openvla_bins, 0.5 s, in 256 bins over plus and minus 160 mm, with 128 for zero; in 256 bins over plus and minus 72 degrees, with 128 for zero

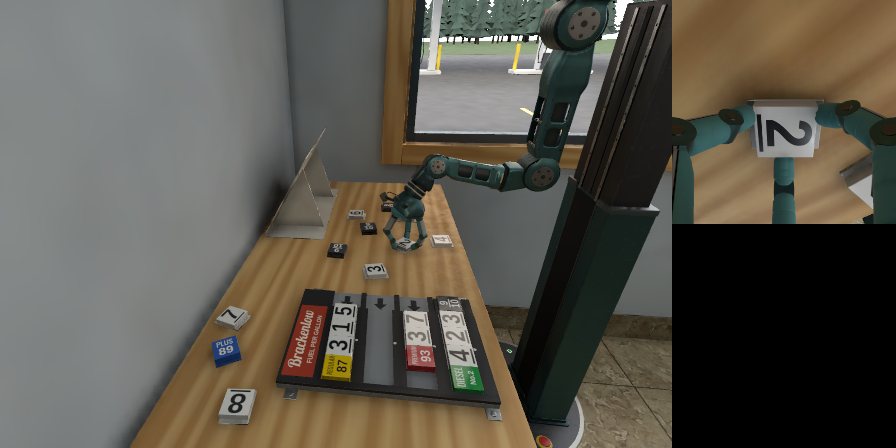R 208 54 1079, 1 89 46, 97 -12 20, 50, tips 0 -34 152, 32 18 152, -25 15 151. Base. Camera 573, -1 -89 -47

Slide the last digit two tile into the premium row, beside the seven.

125 112 97 128 109 118 61 128 128 128 128 128 128 127 128 129 128 128 128
